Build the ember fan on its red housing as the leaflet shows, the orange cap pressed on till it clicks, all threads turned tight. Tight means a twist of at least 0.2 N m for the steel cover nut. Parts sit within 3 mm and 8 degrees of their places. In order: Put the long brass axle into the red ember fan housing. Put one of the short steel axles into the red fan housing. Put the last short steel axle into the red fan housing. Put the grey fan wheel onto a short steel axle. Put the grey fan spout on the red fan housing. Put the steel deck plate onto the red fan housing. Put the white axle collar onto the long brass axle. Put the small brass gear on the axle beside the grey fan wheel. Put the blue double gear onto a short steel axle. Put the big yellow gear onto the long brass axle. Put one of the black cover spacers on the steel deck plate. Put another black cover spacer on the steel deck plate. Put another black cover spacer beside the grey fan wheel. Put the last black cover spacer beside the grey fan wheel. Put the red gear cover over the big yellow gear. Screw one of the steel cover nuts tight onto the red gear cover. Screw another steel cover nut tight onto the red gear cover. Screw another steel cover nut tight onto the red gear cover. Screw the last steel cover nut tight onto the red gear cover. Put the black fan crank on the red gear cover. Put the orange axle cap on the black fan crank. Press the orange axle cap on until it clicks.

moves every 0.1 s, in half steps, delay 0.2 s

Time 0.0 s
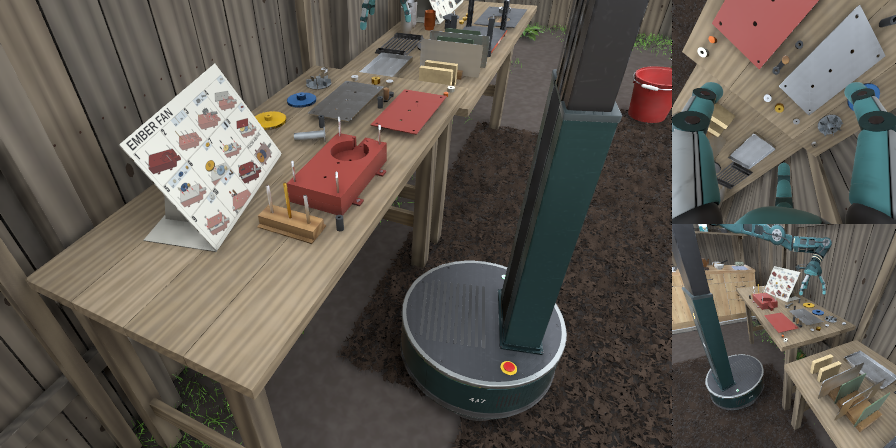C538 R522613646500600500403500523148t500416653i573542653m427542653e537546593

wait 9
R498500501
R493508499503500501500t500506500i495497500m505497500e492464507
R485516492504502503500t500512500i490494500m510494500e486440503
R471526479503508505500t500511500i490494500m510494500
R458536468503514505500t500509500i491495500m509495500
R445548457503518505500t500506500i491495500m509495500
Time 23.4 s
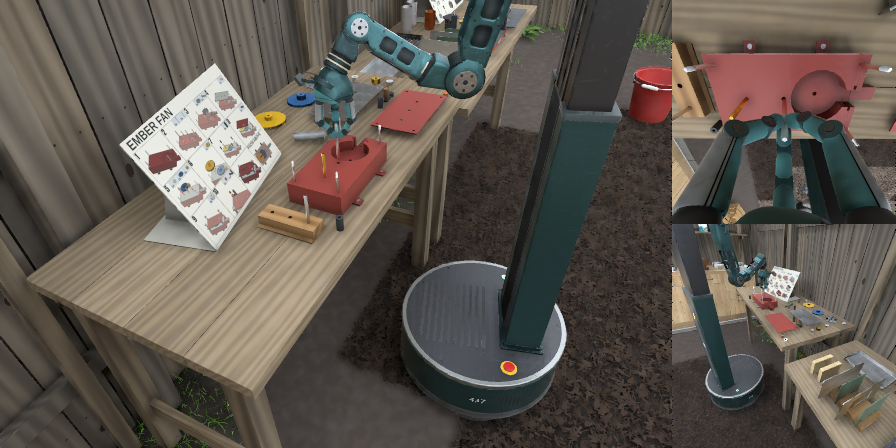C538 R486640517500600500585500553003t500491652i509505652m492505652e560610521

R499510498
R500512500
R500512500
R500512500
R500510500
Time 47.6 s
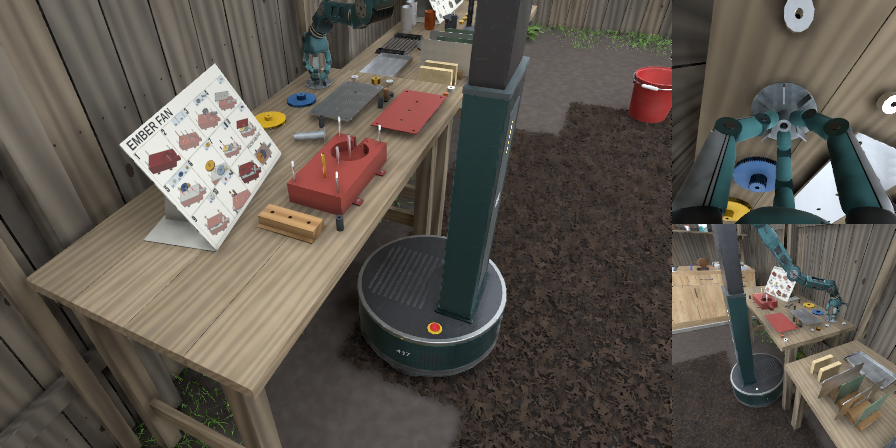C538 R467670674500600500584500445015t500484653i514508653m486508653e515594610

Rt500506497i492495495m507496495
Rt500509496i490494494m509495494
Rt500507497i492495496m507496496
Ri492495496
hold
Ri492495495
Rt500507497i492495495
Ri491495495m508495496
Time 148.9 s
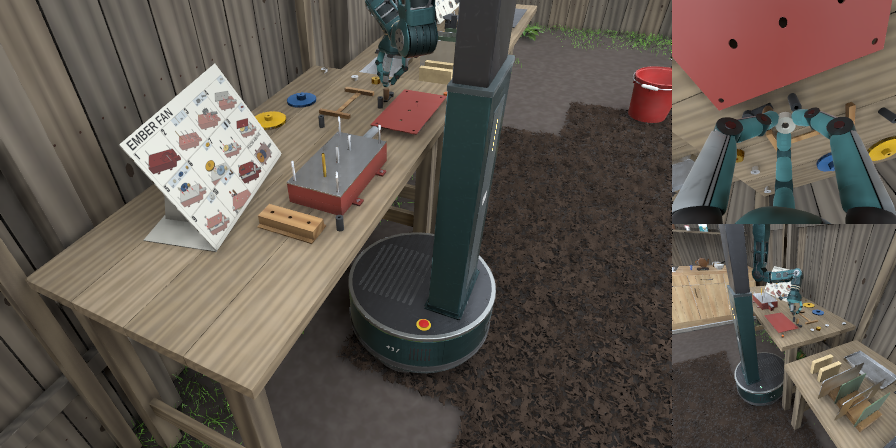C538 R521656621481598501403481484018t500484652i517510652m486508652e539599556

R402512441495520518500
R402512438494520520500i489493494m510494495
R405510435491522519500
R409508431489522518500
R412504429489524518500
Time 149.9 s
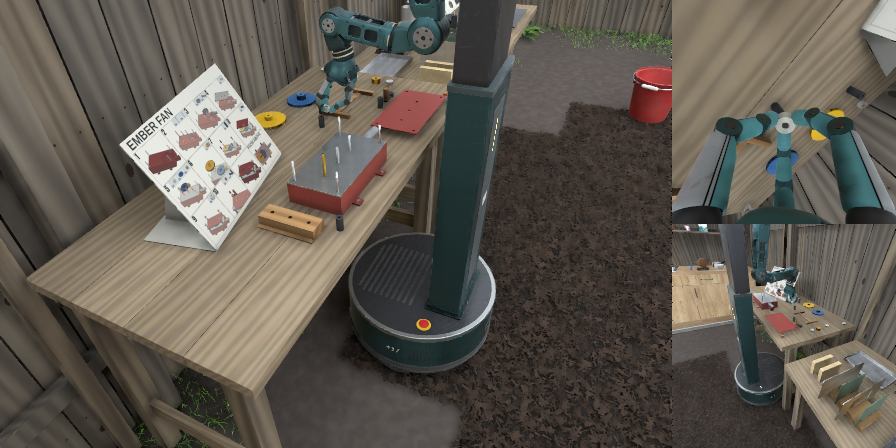C538 R474657584457590503414458529018t500484652i517510652m486508652e546600565

R459472396485528498500
R472470393485526495500
R483470390486524491500
R495470388486520488500
R502468387488516484500
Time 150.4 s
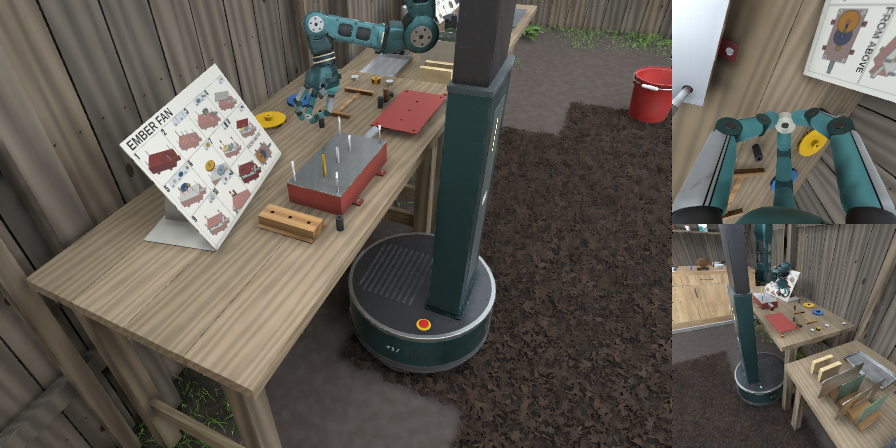C538 R465650557460592503423465554018t500484652i517510652m486508652e539600569

R509470389489514483500
R514474389489510480500
R521476390491506478500
R524476391494504476500
R528476392495502474500
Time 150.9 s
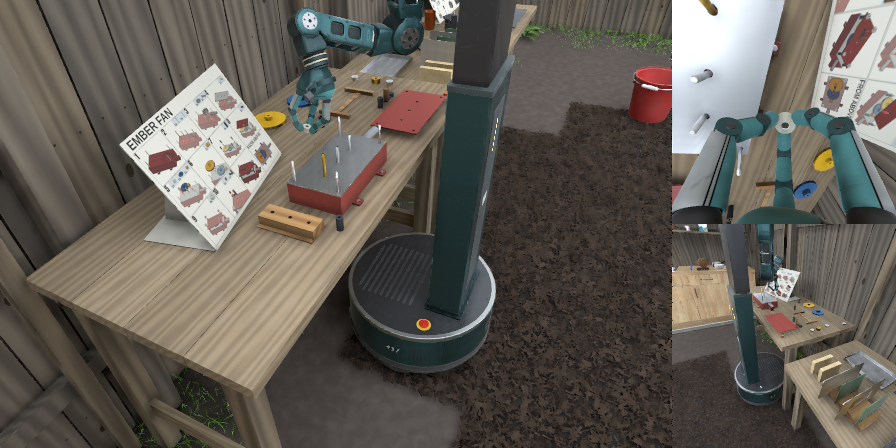C538 R468643528476597500426482564018t500484652i517510652m486508652e527600566

R528476395495498474500
R526480408497496476500
R523486427498496480500
R513500458501496486500
R503514486502496493500
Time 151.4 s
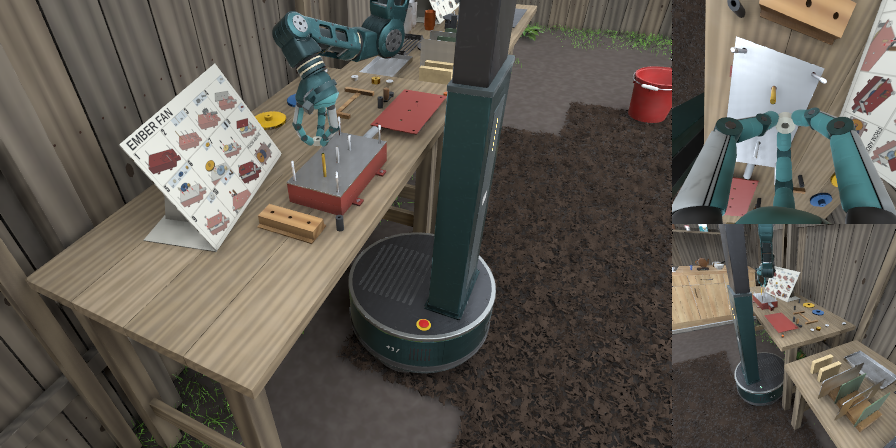C538 R476638503497600499423498564018t500484652i517510652m486508652e515597554

R500514500
hold
hold
hold
hold
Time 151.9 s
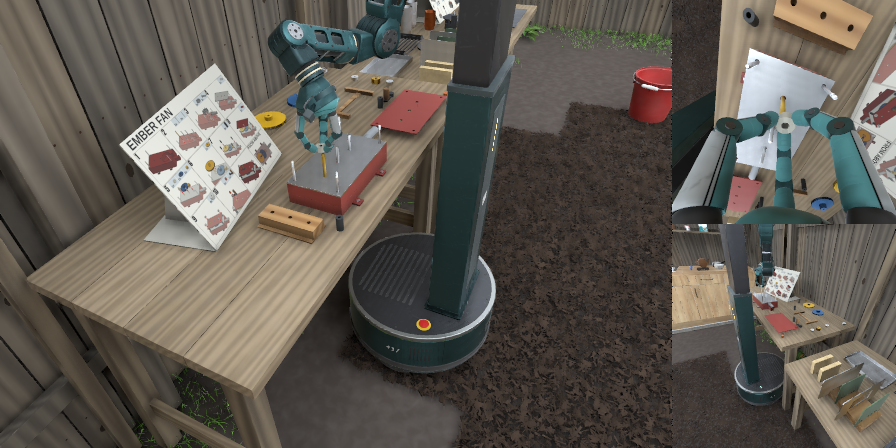C538 R477640502500600500422500562018t500484652i517510652m486508652e513596553

R501504499
R504508499
R506512500499500501500
R503512500
R501510501
R500510500
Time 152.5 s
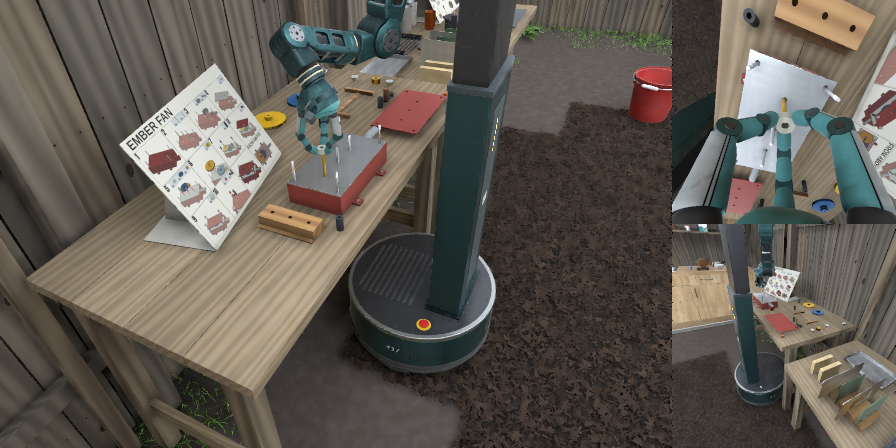C538 R478641501500600499422500562018t500484652i517510652m486508652e515597554

R500512500
R500512500
R500512500
R500512500
R500512500
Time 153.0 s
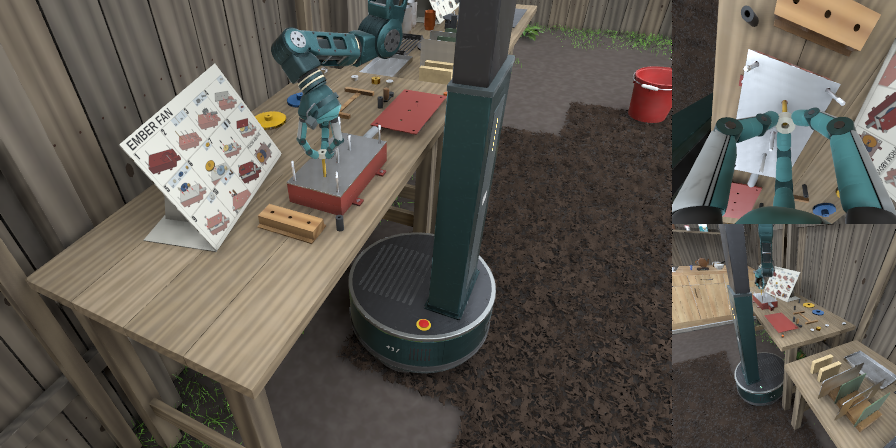C538 R478644501500600499422500562018t500484652i517510652m486508652e515597554

R500512500
R500512500
R500510500
R500510500
R501512501
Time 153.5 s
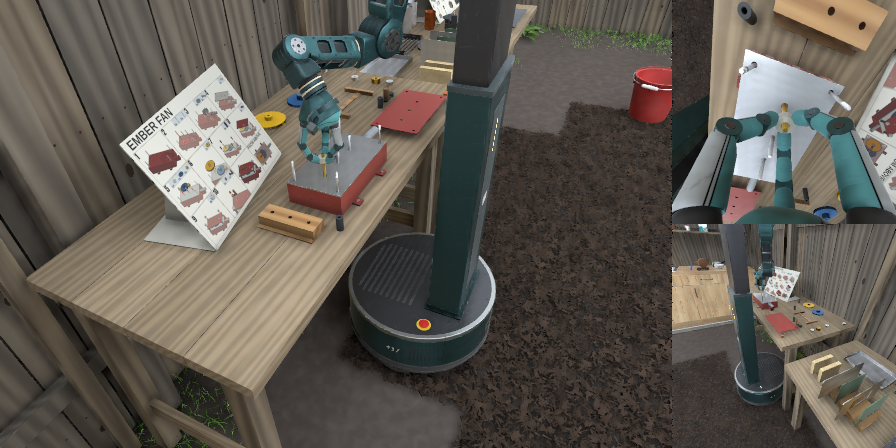C538 R478648501499600499422500562018t500484652i517510652m486508652e515597554

R501512501
R500510500
R499510499
R499512499
R500512500
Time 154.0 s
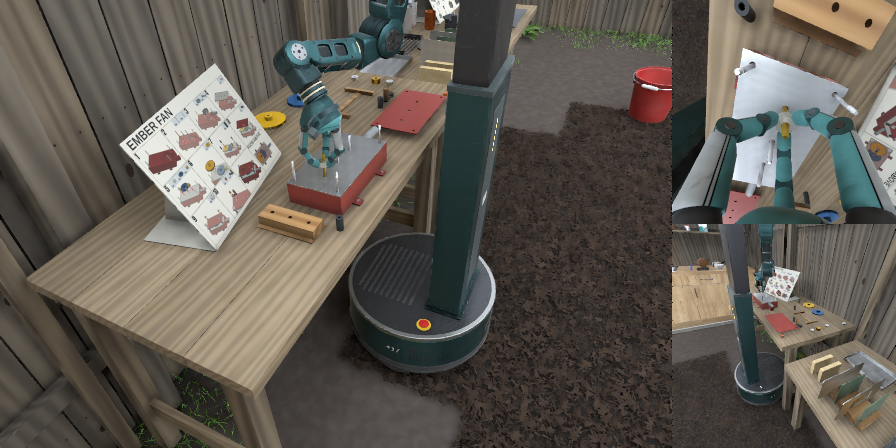C538 R478651501499600499422500562018t500484652i517510652m486508652e516597554

R500510500
R500512500
R500512500
R500510500
R500510500
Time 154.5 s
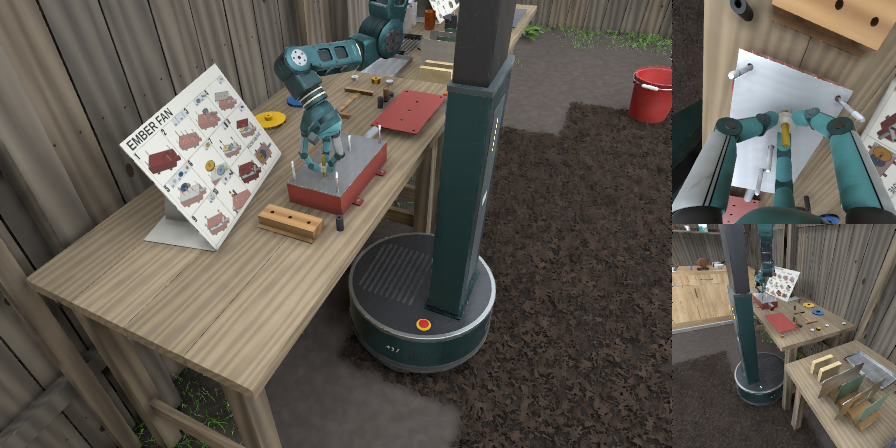C538 R478654501500600499422500562018t500484652i517510652m486508652e516597554

R500512500
R500512500
R500512500
R500510500
R500506500
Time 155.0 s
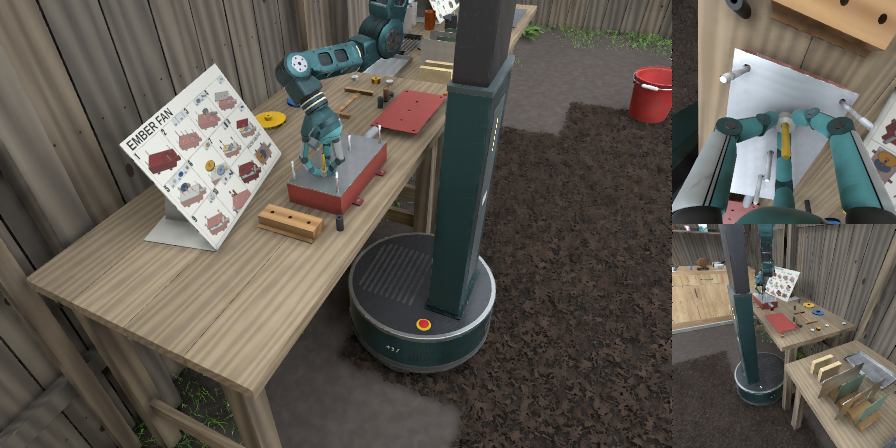C538 R478657501499600499422500562018t500484652i517510652m485508652e516597554

hold
Ri488493493m509494495
hold
Rt500506497i491495495m507496497
Rt500502499i497498499m503498499
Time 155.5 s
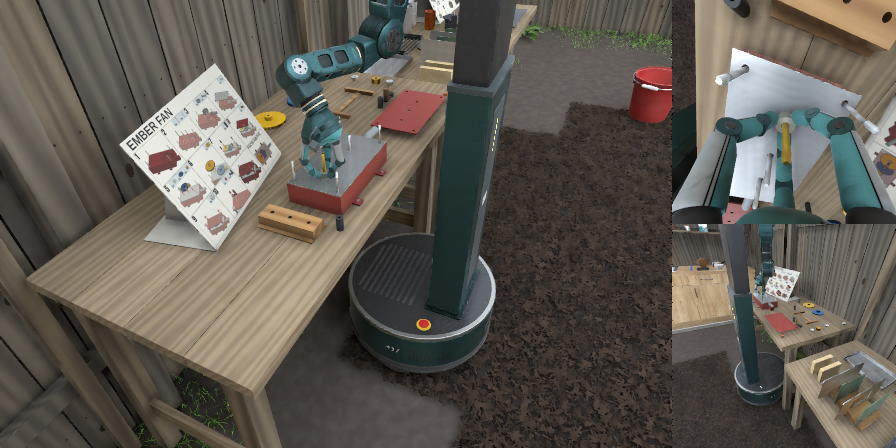C538 R478658501500600499422500562018t500484652i516510652m485508652e515597554

Rt500499500i500500501m499500500
Rt500499500i501501500m499501500
Rt500498500i501501500m498501500
Rt500498500i502501500m498501500
Rt500493500i505503500m495503500
Rt500492500i506503500m494503500
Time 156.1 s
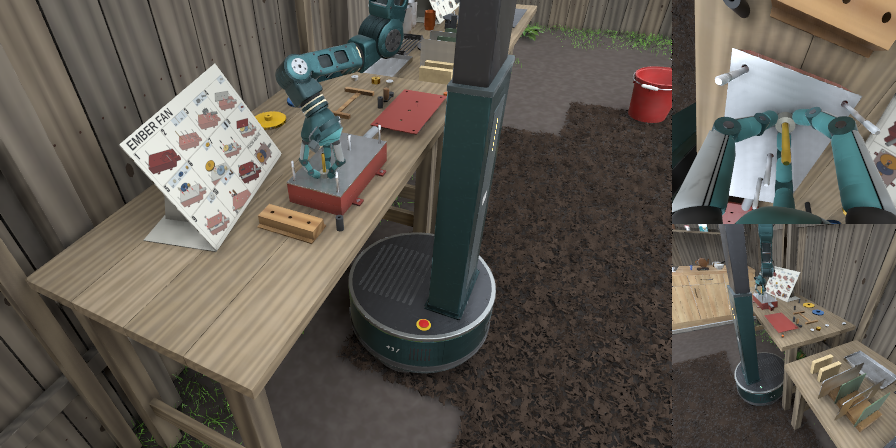C538 R478658501499600499422500562022t500482652i518511652m484509652e515597554

Rt500492500i506503500m494504500
Rt500495500m495503501
R500500500t500498500i500500501m498501501
R500490500t500502499i497498499m502499499
R500476500t500507498i492496497m507496497
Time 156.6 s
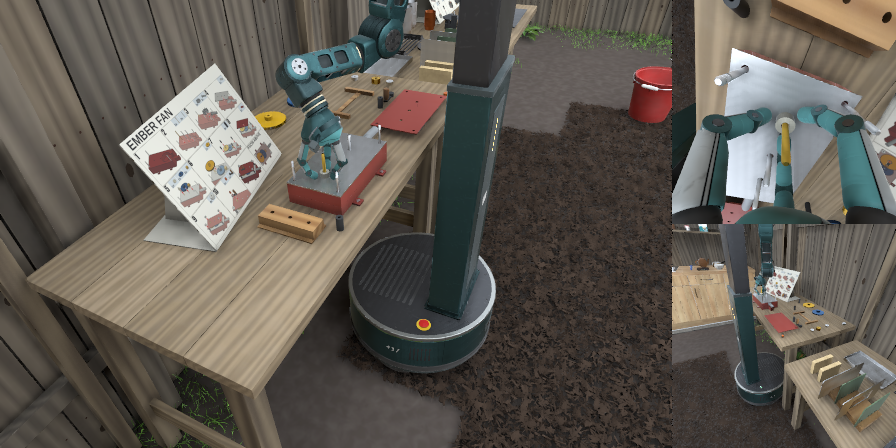C538 R478658501499600499422500562037t500473652i524514652m478513652e516597554

R500454500t500509497i489494495m511494495
R500436503t500507498m508495497
R504426510501502504500t500501500i498499500m501499500
R509428522502504511500t500492502i508504503m491505503
R511450547502506523500t500487503i513507504m486508504
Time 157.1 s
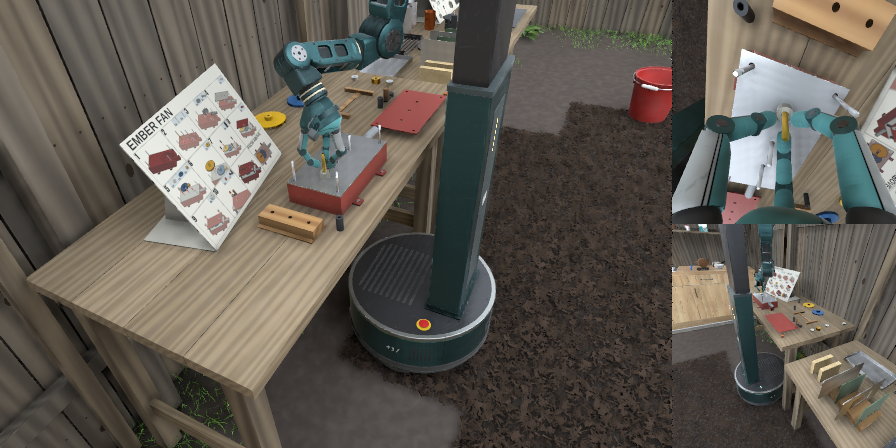C538 R478647502499600499422500562016t500482649i514508648m487507648e516597555

R507474572502508531500m488507503
R495486592501508537500
R485490601503506535500i503502501
R473496604506504533500
R465502603509500527500
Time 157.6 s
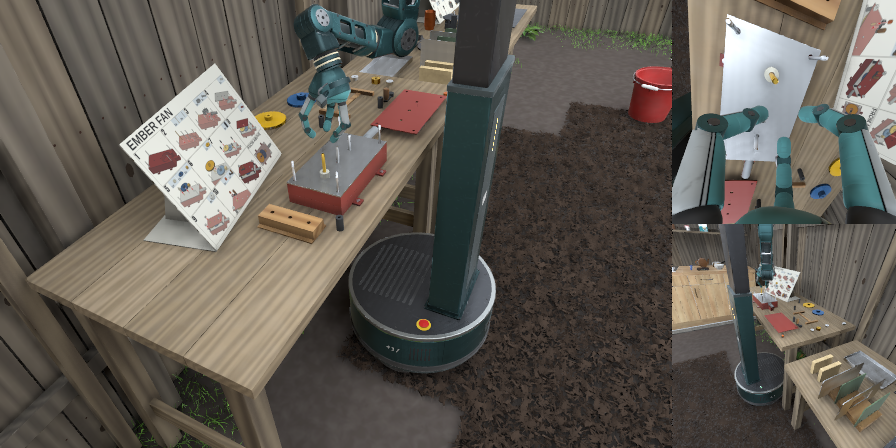C538 R477637519474597500428480567044t500469652i526515652m474515652e532600568

R462508603510496523500
R465514603513494520500
R470520606515492516500
R477526608514490512500
R487532607514488506500
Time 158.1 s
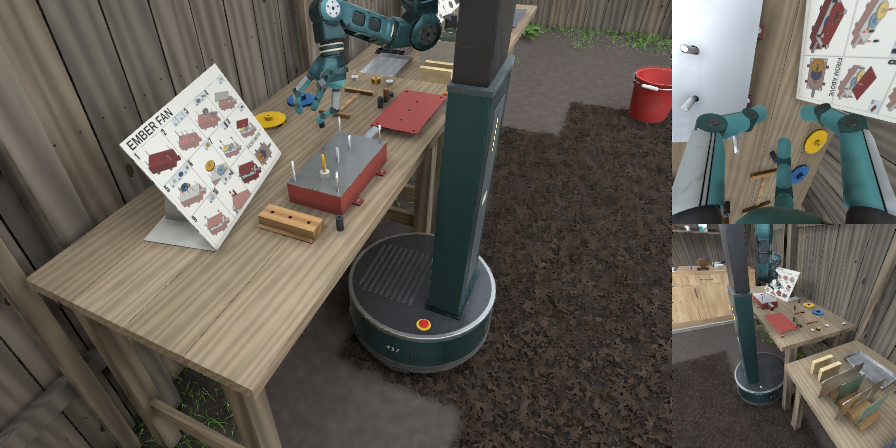C538 R468638546453588507433460563046t500469652i527516653m473515652e545600572

R494536606514486503500
R504540605513484499500
R514544604511482498500
R526544602512480495500
R534542599512478492500
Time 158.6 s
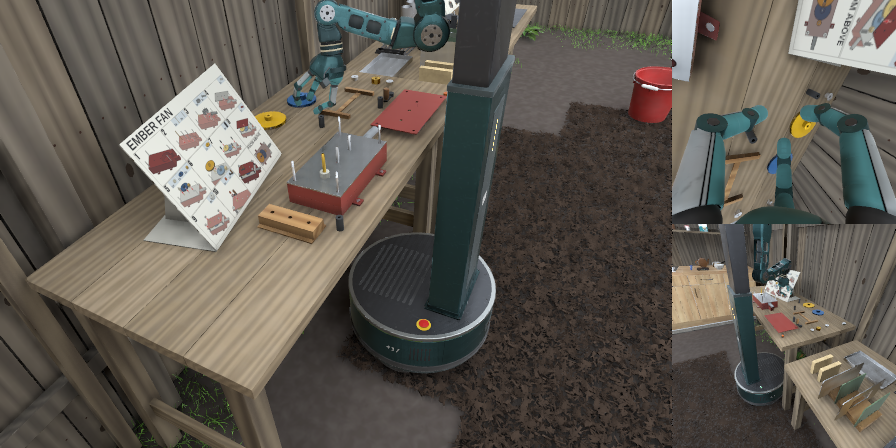C538 R467647575449585509428451549046t500469652i527516653m473515652e548599566

R541538598512478489500
R547536595512476486500
R553532596513474482500
R554526594514474479500
R556520596514474476500
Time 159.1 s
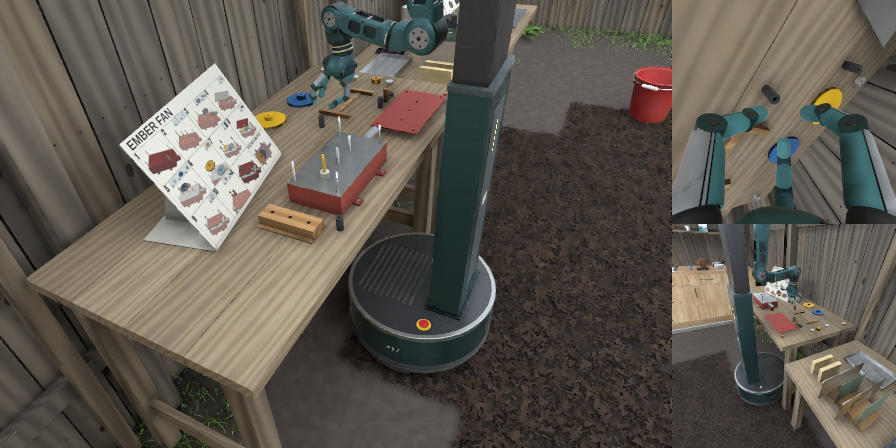C538 R478657600454588507416454528046t500469652i527516653m473515652e542600563

R554516597512472475500
R554512600511472474500
R553508601508474473500
R551504600504474475500
R551502600500474476500
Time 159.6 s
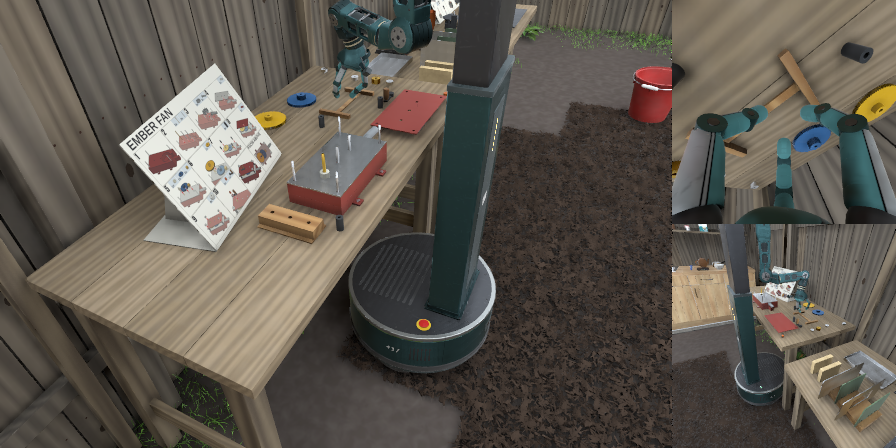C538 R493661625471595507404471502046t500469652i527516653m473515652e532600571

R554500600498476477500
R555500601498476480500
R556502598498476480500
R554502594499476482500
R548504581501478486500
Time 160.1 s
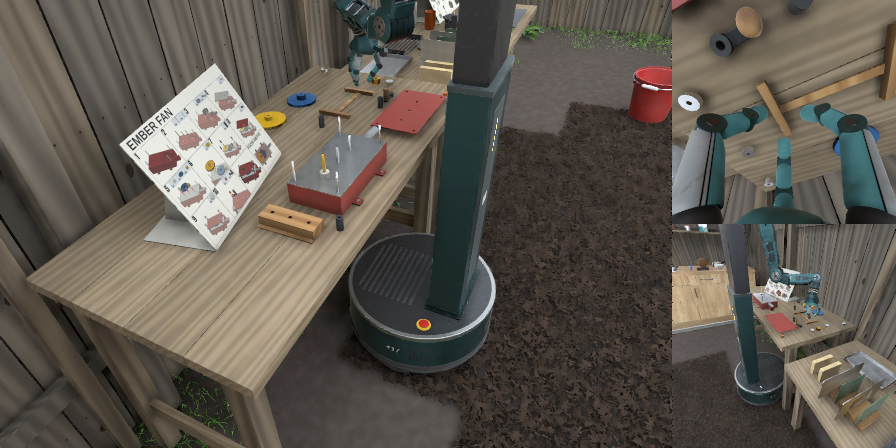C538 R508662651489599501403489480046t500469652i527516653m473515652e525597590

R538506568500482489500
R526506549502486493500
R516502532503490494500
R508502514
hold
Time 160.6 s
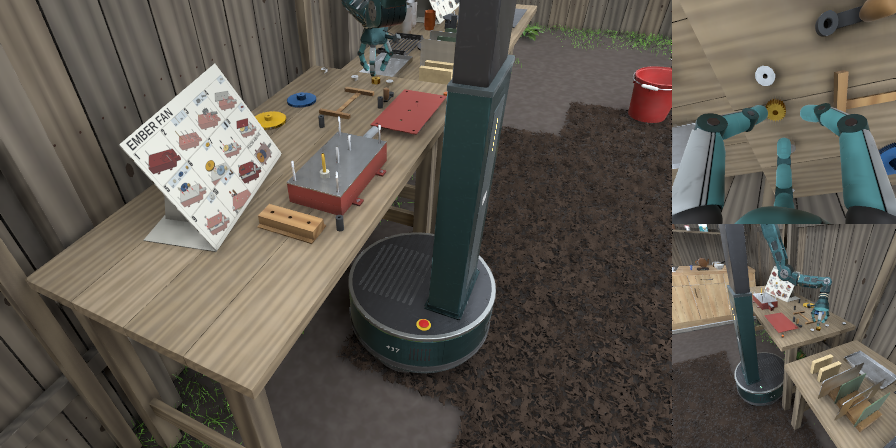C538 R519663669499600499407499464046t500469652i527516653m473515652e523593601

hold
hold
R499508499
R499520499
R500534500
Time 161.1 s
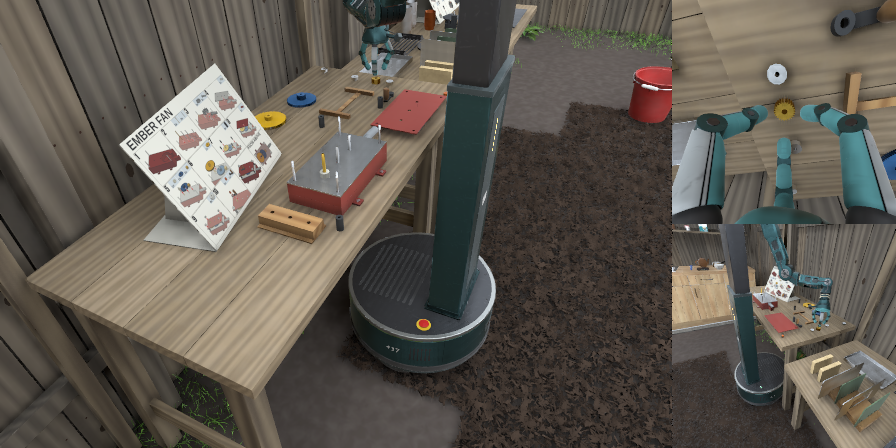C538 R519664670500600500407500463046t500469652i527516653m473515652e523593602

R500542500
R500536500
R499524501
R499512501
hold
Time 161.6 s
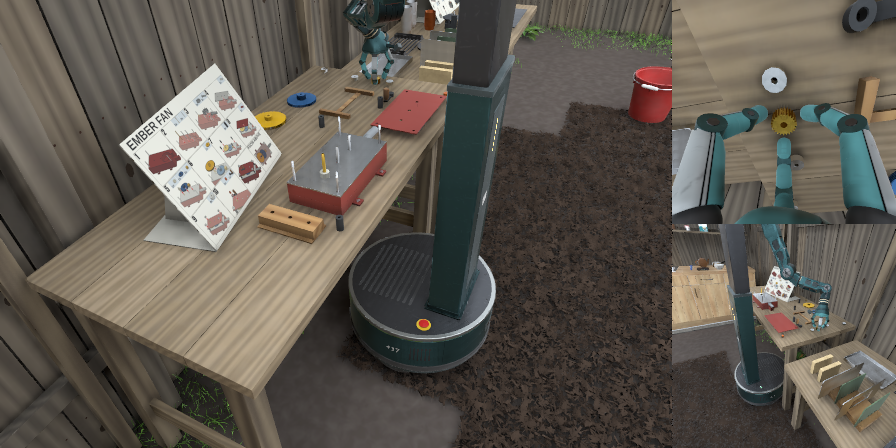C538 R519672670500600500407500463046t500469652i527516653m473515652e522592604

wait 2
Rt500505500i495497500m504498500
hold
Rt500505500i495497500m504498500
Rt500505500i495497500m504498500
Rt500505500i495497500m504498500
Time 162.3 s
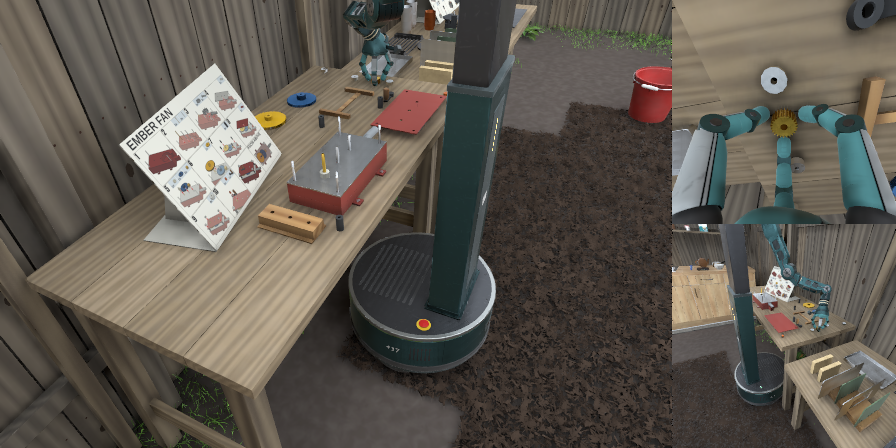C538 R519673670500600500407500463038t500473652i523513653m476514652e522592605

Rt500505500i495497500m504498500
Rt500505500i495497500m504498500
Rt500500499i499499499m504498500
Rt500499500i500500499m504498500
Rt500504499i495497498m502499499
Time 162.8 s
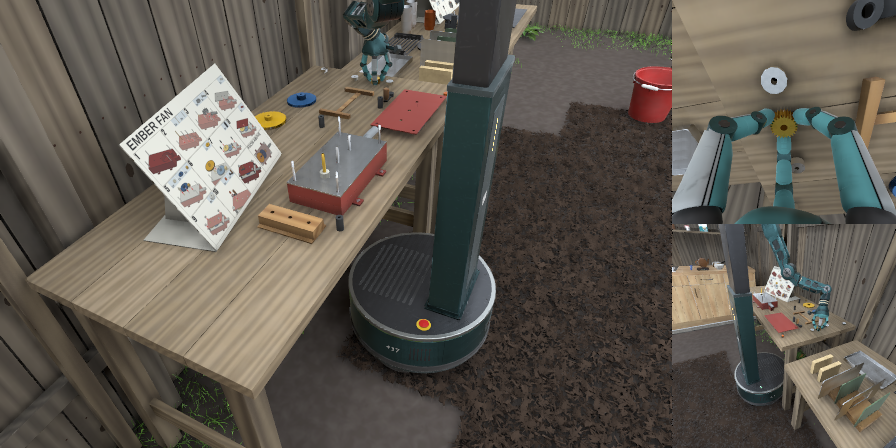C538 R519673670500600500407500463026t500479653i518510653m481511652e522592605

Rt500508497i491494496m505497497
Rt500509497i489494496m506496497
Rm507496497
Ri491494496
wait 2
R501490499
R499476499
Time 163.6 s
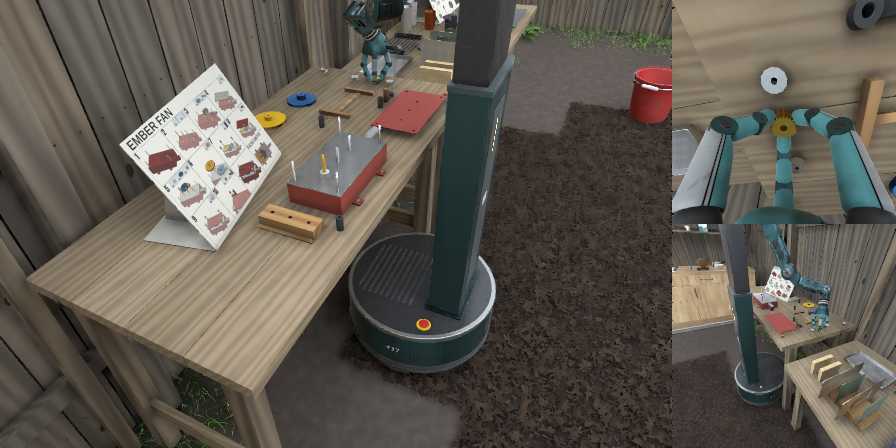C538 R519673670500600500407500463024t500480653i517510653m482510652e522592605

R492460494501504501500
R481450488504510504500
R463456474505520509500t500508497i490493495m508495496
R445472461505528514500t500509497i489493495m509495496
R435486454506532516500t500510496i488492494m510494495
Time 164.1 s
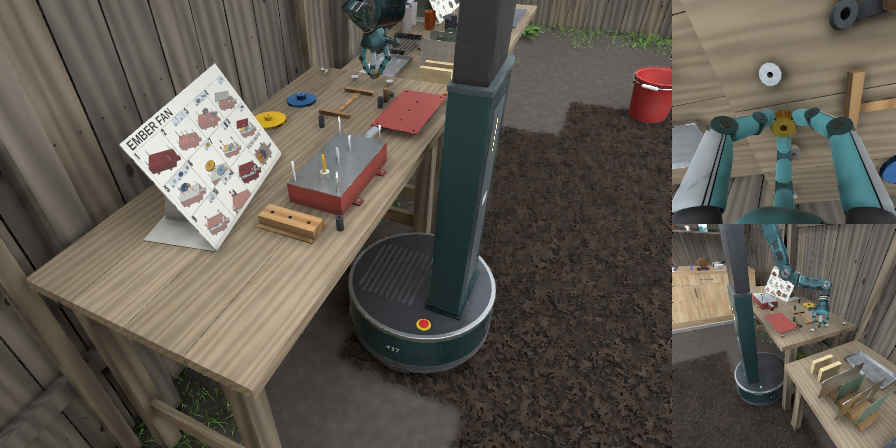C538 R516664668498600502405499468024t500480653i517510653m482510652e523594599

R434494449506532516500i488492494
R434498444506532516500i488492494
R434498441505534517500i488492494
R433500436505534517500
R432502429505532517500
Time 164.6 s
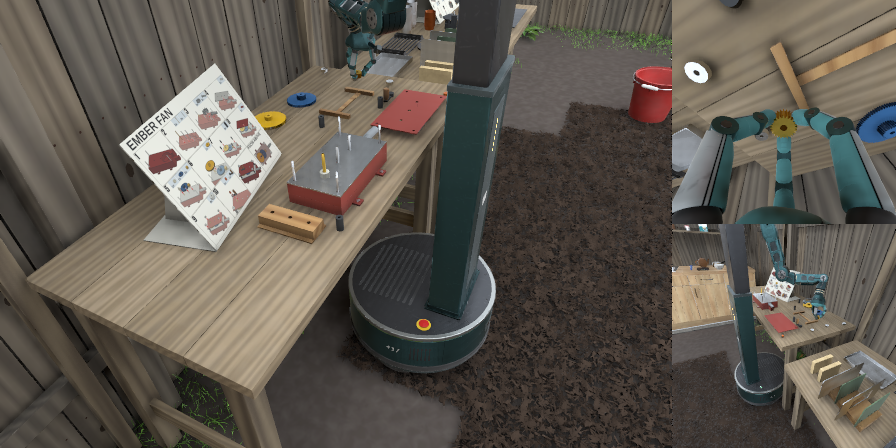C538 R499661655486598511401486496023t500480653i517510653m483510652e522597589

R431502422504532519500
R430500418504530519500
R433500415502530520500i488492494
R437500411501528521500i488492494
R444498407499528520500i489492494m509494495
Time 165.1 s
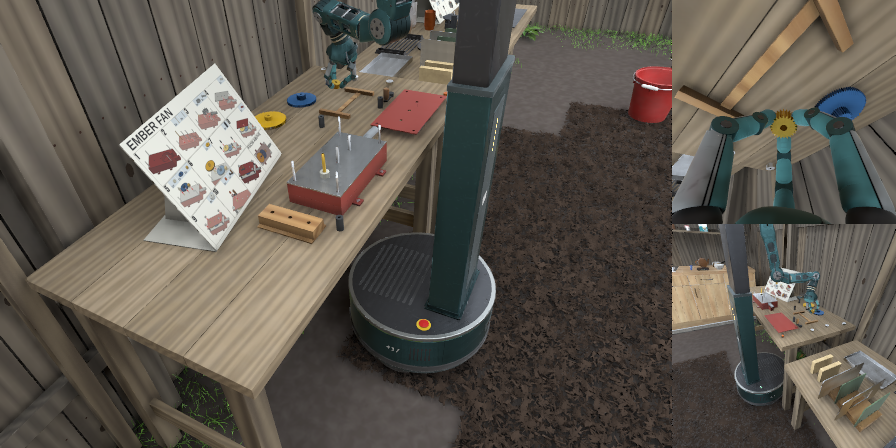C538 R480661635476595522407471523023t500480653i517510653m483510652e524599579

R451494403496530520500i489492494m509494495
R459492399492530518500i489492494m509494495
R467490397491530517500i489492494
R477486396488528514500i489492494m509494496
R486482393484528512500i489492495m509494496
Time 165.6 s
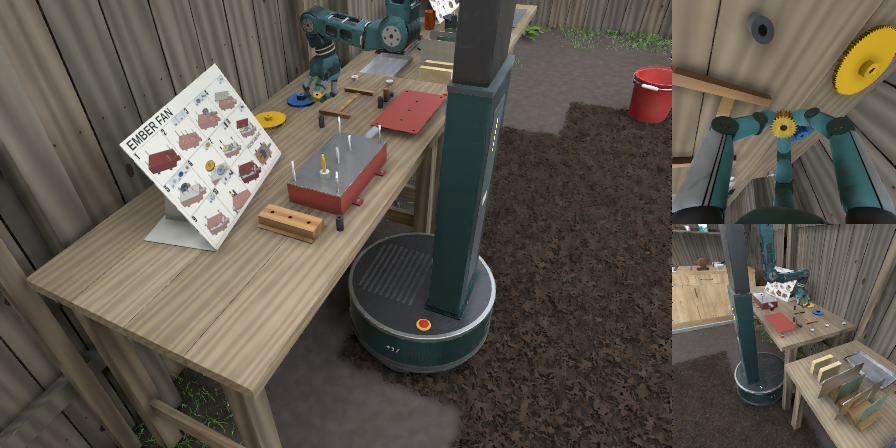C538 R467660610468590528423458548023t500480653i517510653m483510652e531600571

R493480392483526508500i489491495m509494496
R500478394483524505500i489491494
R505472397482522501500i489491494
R512470399480520499500i489491494
R520466400480520496500i489491494
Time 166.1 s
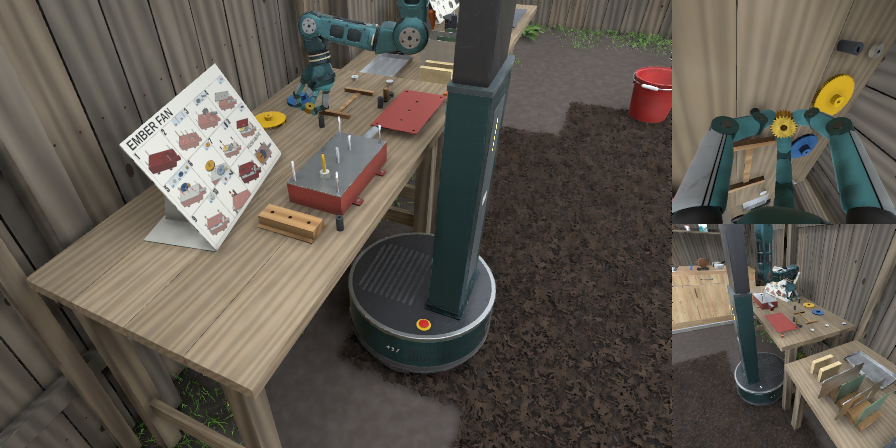C538 R465655582468592524440461570023t500480653i517510653m483510652e538600568

R527464402480520494500i489491494
R534464404482520492500i489491494
R540464408482520489500i489491494
R549462411481520485500i489491494m509494496
R556464416482522484500i489491494m509494496
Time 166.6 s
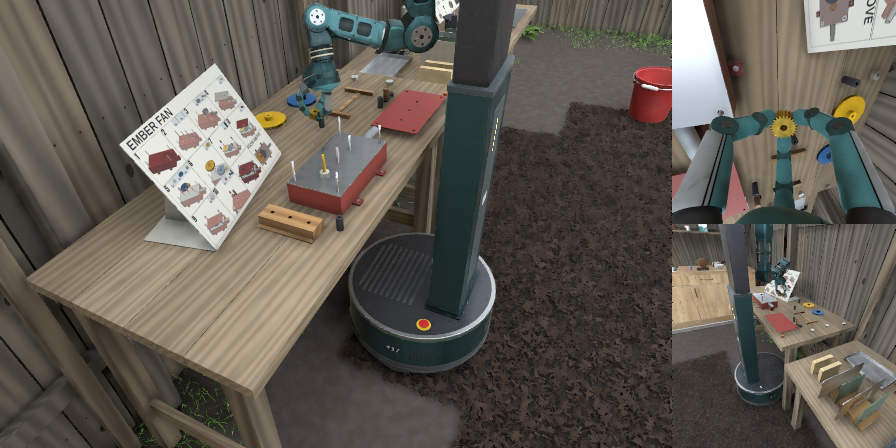C538 R473646555477596515453476585023t500480653i517510653m483510652e542600570

R561470422482522481500i489491494m509494495
R565478429482520481500i489491494m509494495
R556500446487516482500i489491494m509494495
R541520462489512485500i489491494m509494496
R521528481i489491494m509494496
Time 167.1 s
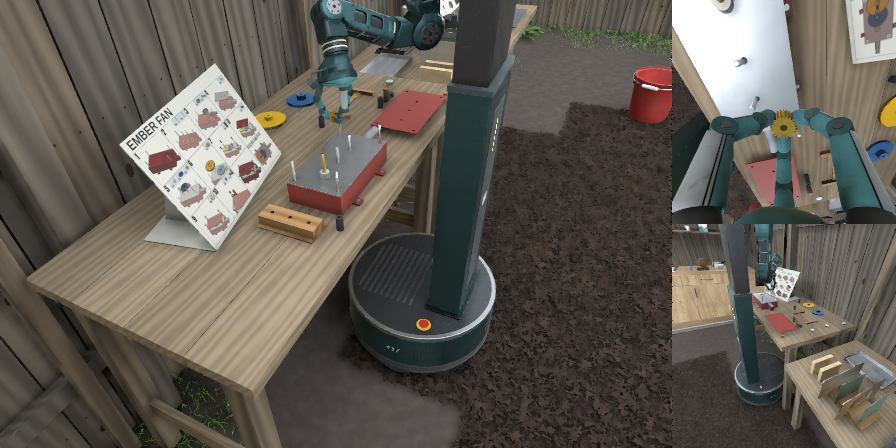C538 R489639535495600504467495594023t500480653i517510653m483510652e545600574

R506526495i489491494m509494496
R497516500i489491494m509494496
Ri489491494m509493495
Ri489491494m509493495
R500498500i489491494m509493495
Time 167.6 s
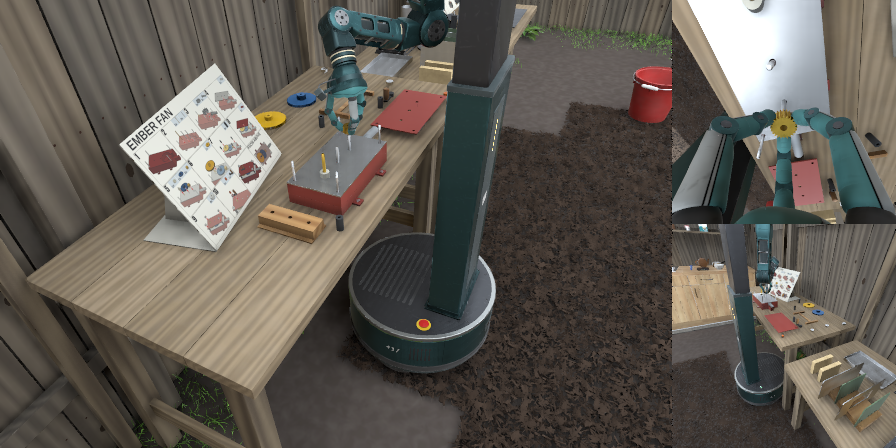C538 R493644531500600500471500596023t500480653i517510653m483510652e547599575

Ri489491494m509494496
R500504500499500501500i489491494m509494496
R499508499496502504500i489491494m509494496
R500510500i489491494m509493495
R501510501499500501500i489490494m509493495
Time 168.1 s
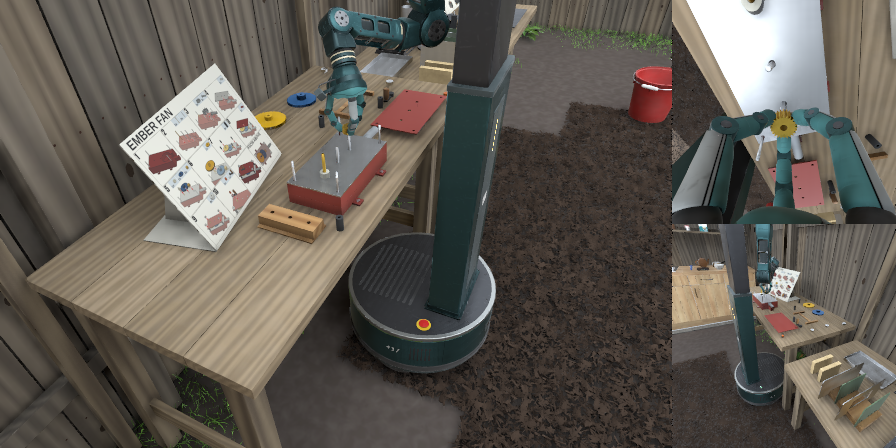C538 R493645531498600499471501596023t500480653i517510653m483510652e548599575

R500510500i489490494m509493495
R500512500i489490494m508494496
R500512500i490490494m508494496
R500512500i490490494m508494496
R500510500i490490494m508494496
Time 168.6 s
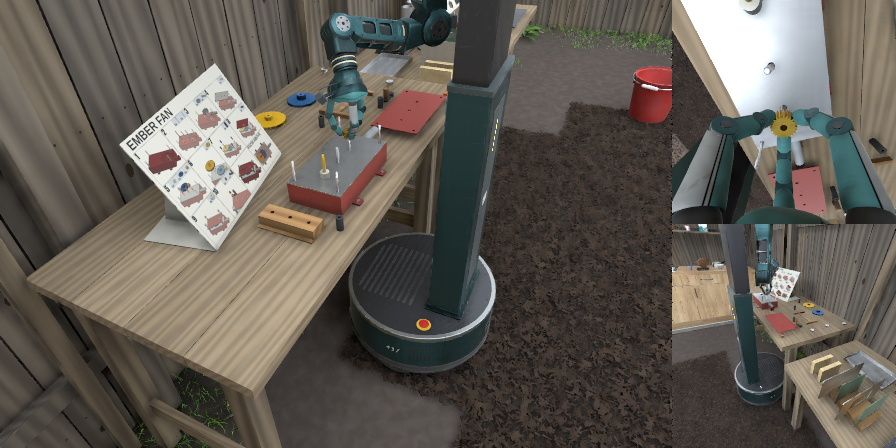C538 R493648531498600498471501596023t500480653i517510653m483510652e549599576

R500510500t500510495i490490494m508494496
R500510500i490490494m508494496
R500510500i489490494m508494496
R500512500i489490494m508494496
R500512500i489490494m508494496
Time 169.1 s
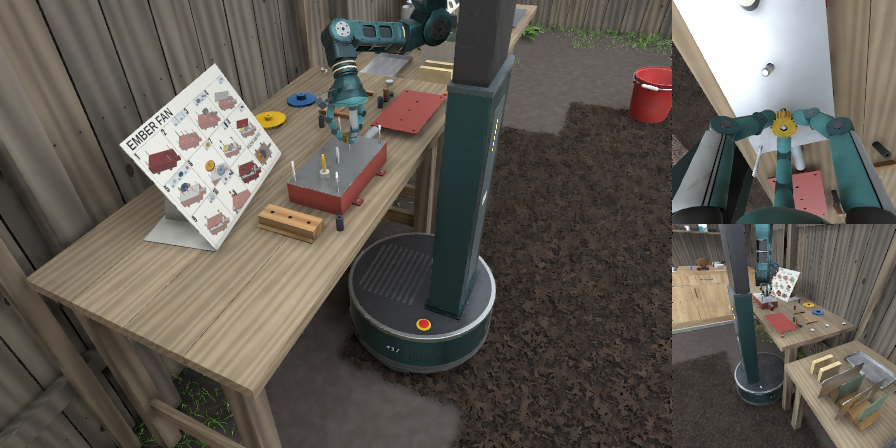C538 R493651531498600498471501596023t500480652i517510653m483510652e549599576

R500510500i489490494m508494496
R500510500t500510496i489490494m508494496
R500510500i489490494m508494496
R500510500i489490494m508494496
R500512500i490490494m508494496
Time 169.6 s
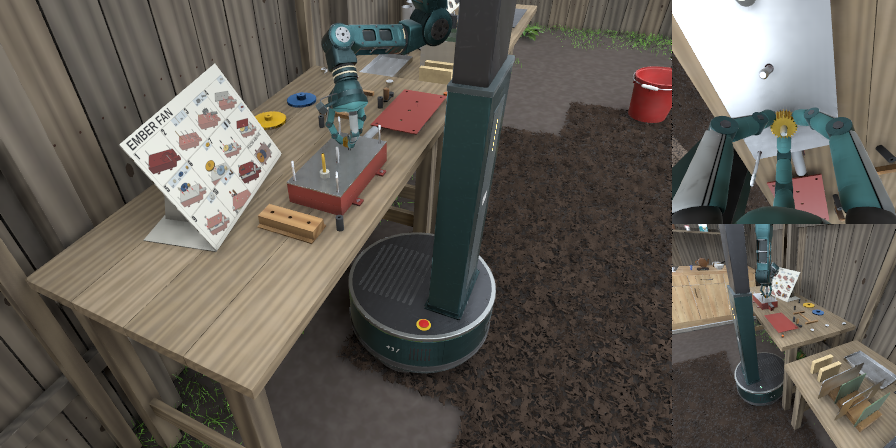C538 R493654531498600498471501596023t500480652i517510653m483510652e549599576

R500512500i490490494m508494496
R500510500i489490494m508494496
R500506500i489490494m508494496
Ri490490494m508494496
Ri490490494m508494496
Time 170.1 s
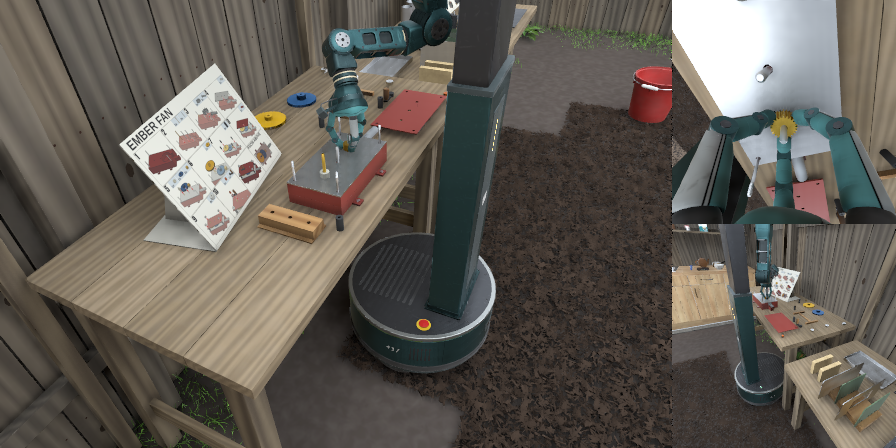C538 R493657531498600498471501596023t500480652i517510653m483510652e549599576

Ri490490494m508494496
R500500500t500508497i491491495m507495497
Rt500504499i496496498m503498499
Rt500499500i501500500m499500500
hold
Rt500498500i501501500m499501500
Ri502501500m498501500
Rt500496500i504502500m496502500
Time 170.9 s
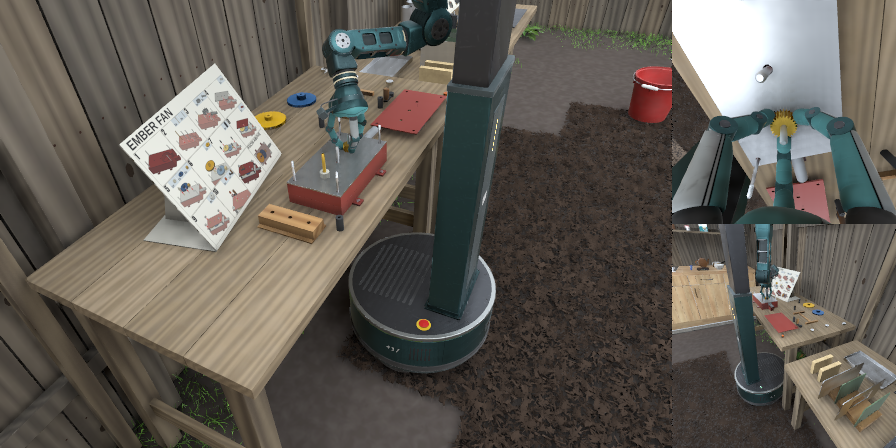C538 R493657531498600498471501596027t500478653i518511653m481511652e549599576

Ri505503499
Ri503502499m498501500
hold
hold
R500492500
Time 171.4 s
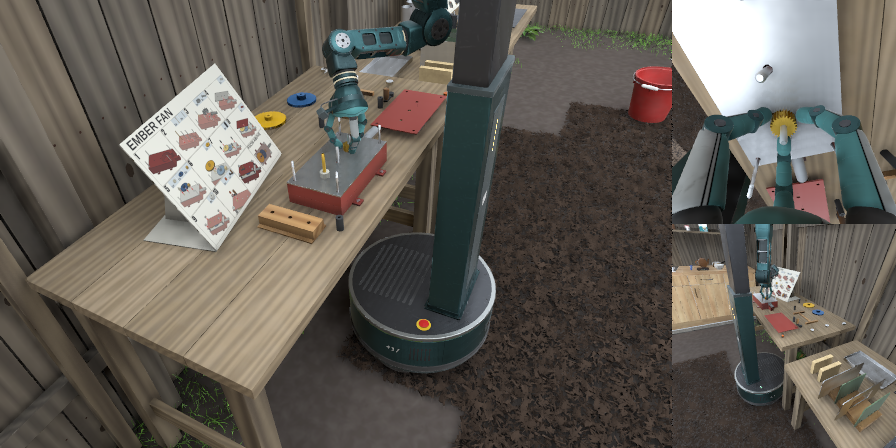C538 R493657531498600498471501596035t500474653i523513652m478513652e549599576

R500480500t500499499i501500500m499501500
R500458500t500495499i504502500m495503500
R499440501t500495500
R492428518500508500500
R480428540501518499500
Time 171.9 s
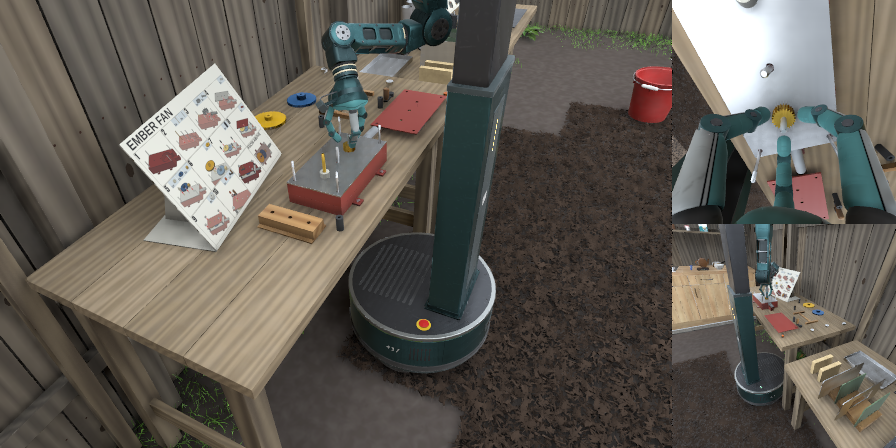C538 R493649531498600498471501596043t500470652i525515652m474515652e549599576

R472446564500528497500
R467472579500534497500
R467492591503538497500
R467504594503538497500
R464514596503538497500
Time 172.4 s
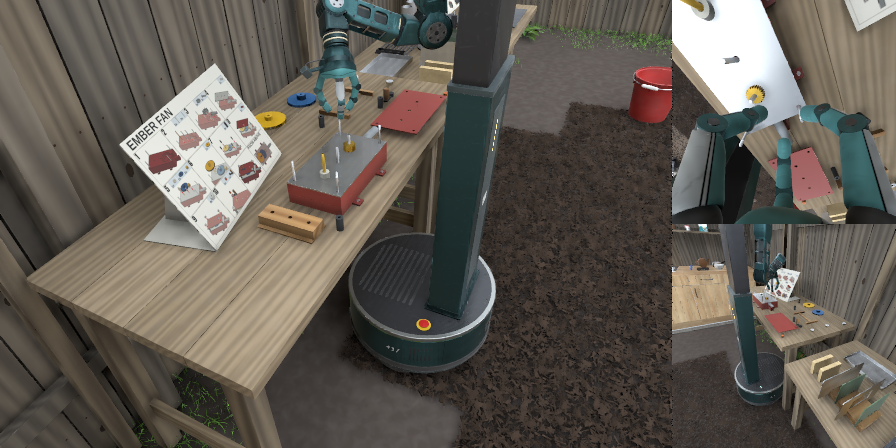C538 R486637548499600498496502600046t500469653i527515653m473516652e549599570

R459520600504538499500
R458526602503536500500
R456530600501534499500
R459532600501534499500
R461530602503534500500
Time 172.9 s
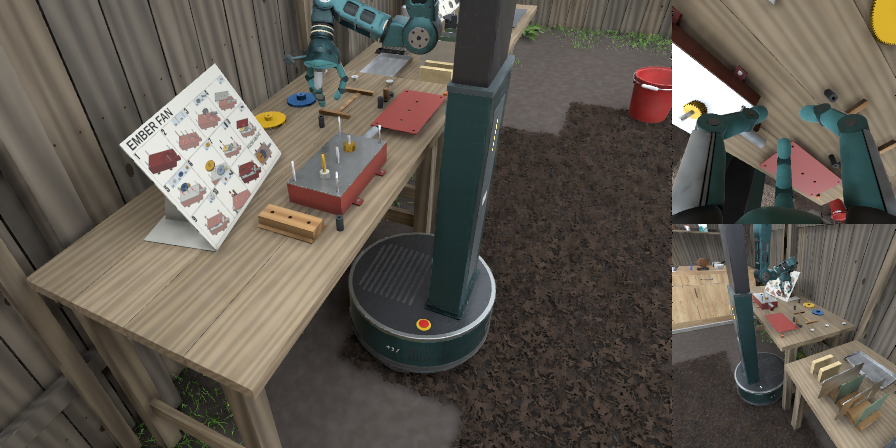C538 R476643574500600499530501596046t500469653i527515653m473516652e540600567

R462530603503534500500
R463530602503536500500
R463530602503536500500
R466528602503536500500
R468526603501536501500
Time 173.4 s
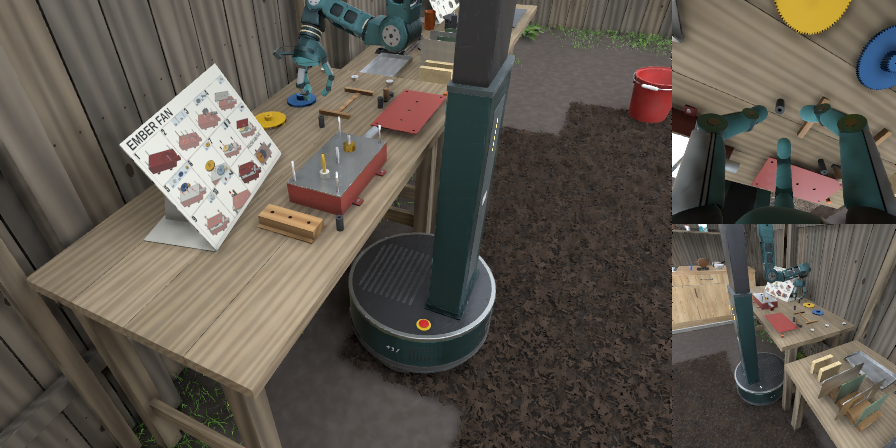C538 R466650601501600499558500581046t500469653i527515653m473516652e527600575

R468526603501536501500
R466526602501534501500
R469526599501534499500
R472522588501530499500
R476518574501524501500
